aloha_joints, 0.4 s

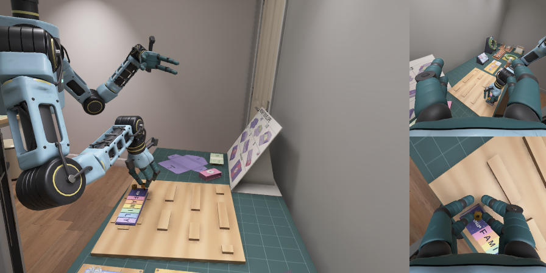R joints 2 31 -42 125 18 -85 111, 362 -91 67, 29 18 -94, 52 -86 0, 11, tips 19 -13 131, 19 14 131, -19 15 131, -19 -15 131. L joints 31 23 -2 114 -80 83 -121, 452 77 453, 10 -98 -16, -99 -11 8, 112, tips 19 66 131, 19 -66 131, -19 -66 131, -19 66 131. Torso joints 783. Base. Camera 152 -887 481, 45 84 -29, 89 -45 7
[0.536, 0.399, -0.041, 1.989, -1.394, 1.450, -2.116, 1.00, 0.019, 0.066, 0.131, 0.019, -0.066, 0.131, -0.019, -0.066, 0.131, -0.019, 0.066, 0.131, 0.042, 0.545, -0.738, 2.187, 0.312, -1.477, 1.931, 0.10, 0.019, -0.013, 0.131, 0.019, 0.014, 0.131, -0.019, 0.015, 0.131, -0.019, -0.015, 0.131, 0.783, 0.000, 0.000, 0.000]

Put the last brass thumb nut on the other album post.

[0.536, 0.399, -0.040, 1.990, -1.394, 1.450, -2.117, 1.00, 0.019, 0.066, 0.131, 0.019, -0.066, 0.131, -0.019, -0.066, 0.131, -0.019, 0.066, 0.131, 0.038, 0.540, -0.745, 2.158, 0.301, -1.449, 1.926, 0.10, 0.019, -0.014, 0.131, 0.019, 0.014, 0.132, -0.019, 0.006, 0.128, -0.019, -0.006, 0.128, 0.783, 0.000, 0.000, 0.000]
